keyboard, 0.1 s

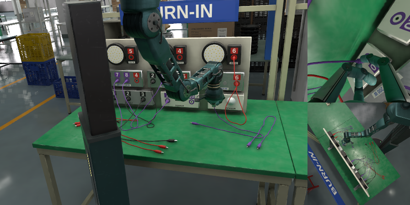R 287 596 1344, 18 79 59, 23 -61 76, 20, tips 0 30 106, 11 6 149, -11 6 149. Base. Camera 676, -3 39 92, 100 7 0

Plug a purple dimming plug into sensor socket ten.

> a1 f2 w2 x2
